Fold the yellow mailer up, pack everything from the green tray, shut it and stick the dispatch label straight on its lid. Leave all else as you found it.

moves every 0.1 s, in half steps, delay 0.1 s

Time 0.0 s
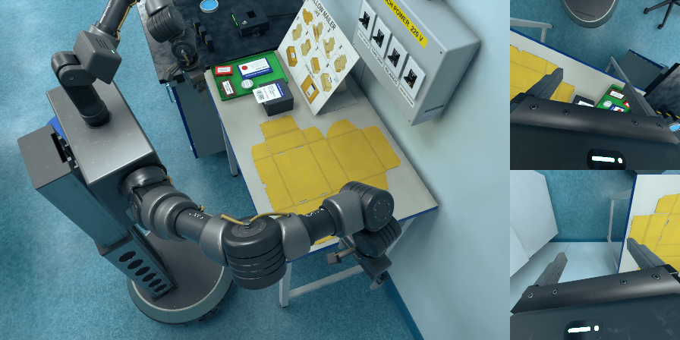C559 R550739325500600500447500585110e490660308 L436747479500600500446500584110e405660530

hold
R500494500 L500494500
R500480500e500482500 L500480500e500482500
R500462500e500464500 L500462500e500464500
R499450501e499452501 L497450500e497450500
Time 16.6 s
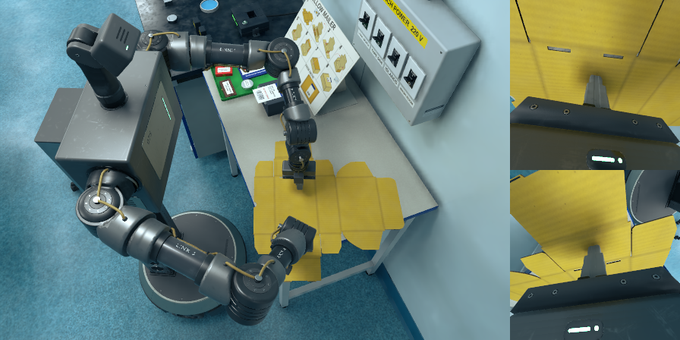C559 R514808362504597524400501510000e486709299 L523809417506599490599493490000e508710476

R480516469498510504500 L503508473
R485516478 L502506485499504499500
hold
hold
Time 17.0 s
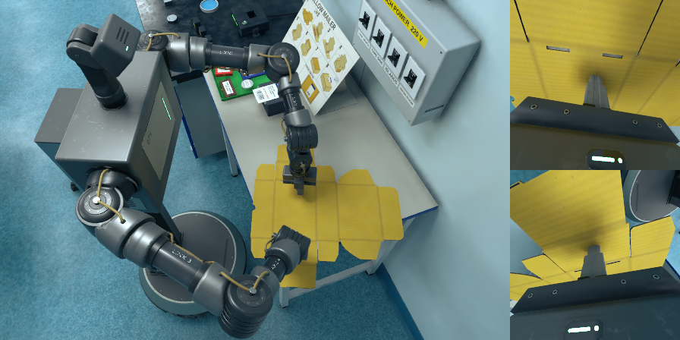C559 R511808357505597525401501516000e483708294 L523809413505599489599493485000e508710472

hold
R490486493 L500510497
R486460497 L502514496
R474452516499498499500 L501518499
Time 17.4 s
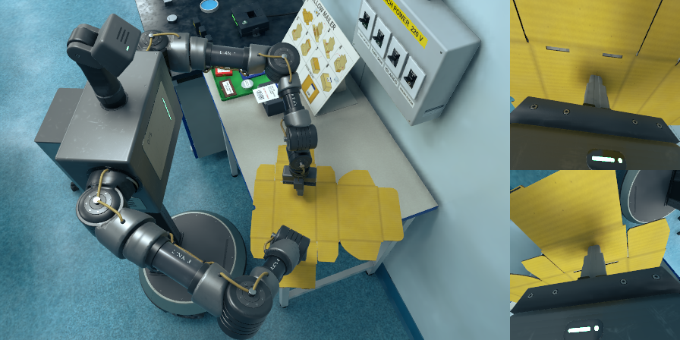C559 R510807356504597524401500516000e482708294 L523809412506599489598493484000e508710472

R452466533499496496500 L501520499499500501500
R427488551499496496500e509496513
R414498560500494494500e516508529
R407504564500494494500e522518545
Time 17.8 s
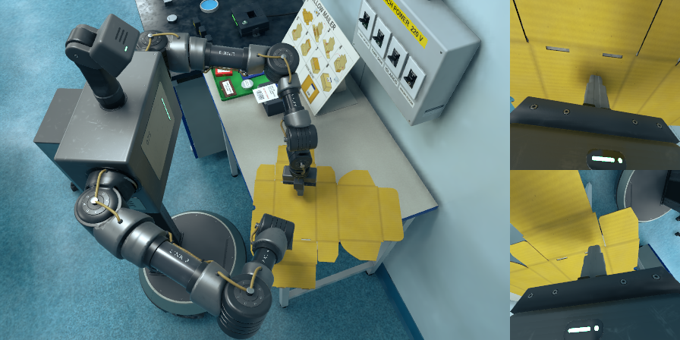C559 R495800366507597523401504513000e484704296 L523809412506599489598493484000e508710472

R405506565499494493500e530524556
R411508563499496493500e534526575
R424514556499496490500
R452536539498500480500
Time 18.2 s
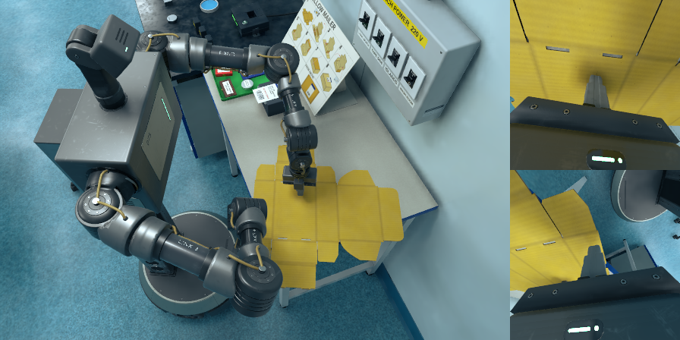C559 R477802378512597523401510510000e490710310 L523809412506599489599493484000e508710472

R481558523498506469500
R504578510499510460500
R514584506499510457500
R520566501499508463500e476584533
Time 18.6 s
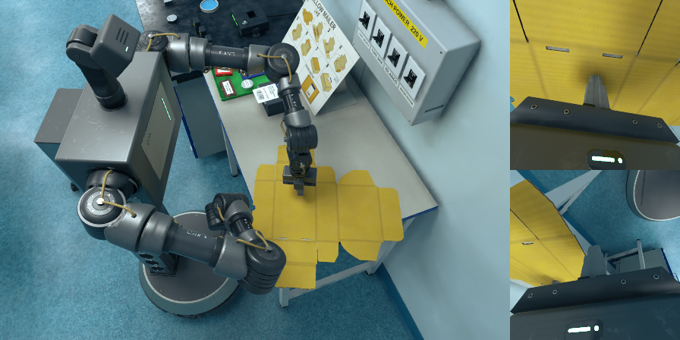C559 R475816382537591520407535515000e489729322 L523809412505599489599493484000e508710472

R523538498498506474500e477554508
R527498497499502493500e488514481
R527466497500498511500e504470469
R523444498502494526500
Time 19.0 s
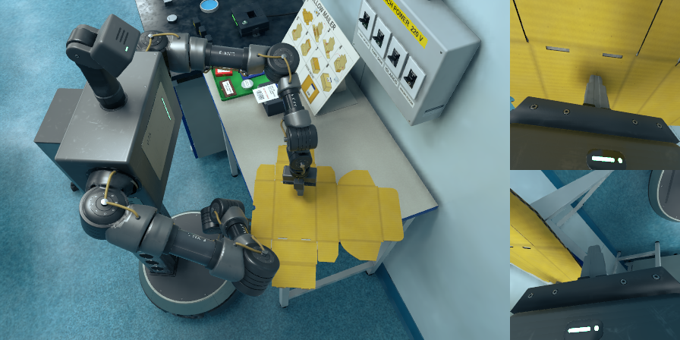C559 R479817382544588519411542516000e487733321 L523809412506599489599493484000e508710472

R516438499501492534500
R518442499501492537500
R527446500501492537500
R538450500503492533500
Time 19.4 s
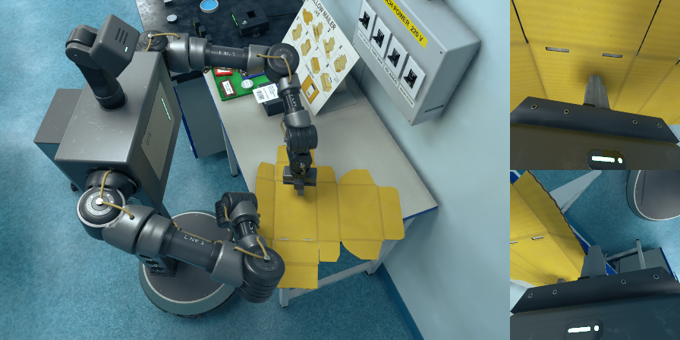C559 R481807381524595521403522512000e490720315 L523809412506599489599492485000e508710472

R551450499503492527500
R561458501503494519500
R571466500502498511500
R576482500501502499500
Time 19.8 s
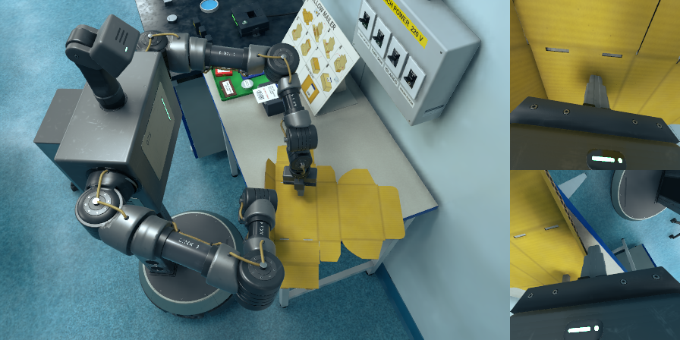C559 R491797381506597523400504507000e490707308 L523809412506599489598492485000e508710472

R581496499500504489500e503484500
R575512499501504480500
R562518497499506479500
R517506501500502494500
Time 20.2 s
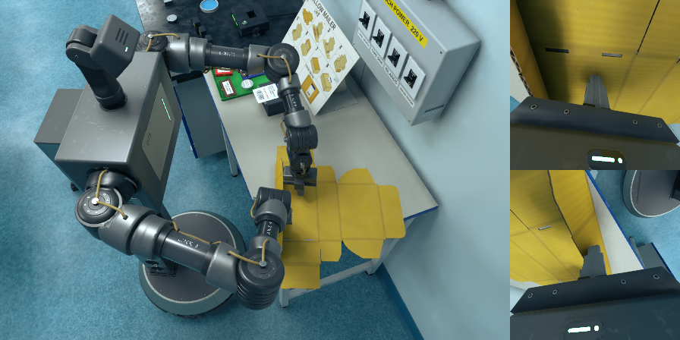C559 R503797380514596523401512509000e490705308 L523809412506599489598492485000e508710472

R473488503501496513500
R437484506502494520500
R425488504502496517500
R434480499505498512500
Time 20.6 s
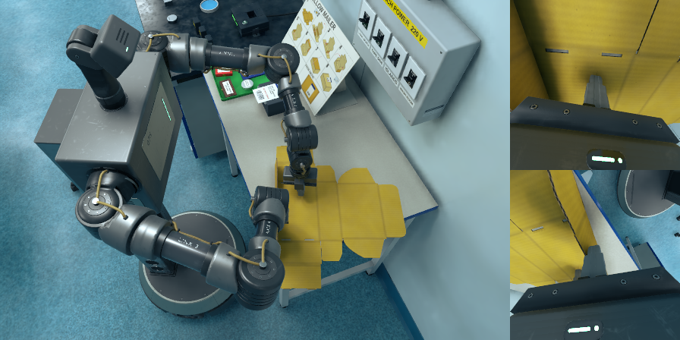C559 R496795381508597524400506508000e490705308 L524809412506599489598492485000e508710472

R448464491511498506500
R464450484514498503500
R472446482515498505500e473466444
R485464489e483474461
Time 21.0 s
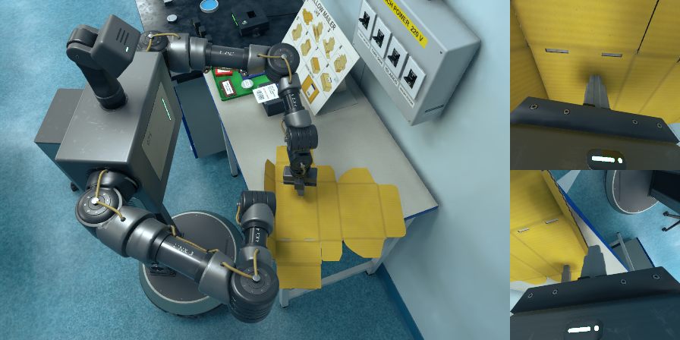C559 R485785378503595532400501507000e486701298 L524809412506599489598492485000e508710472

R496486496504500502500
hold
hold
hold
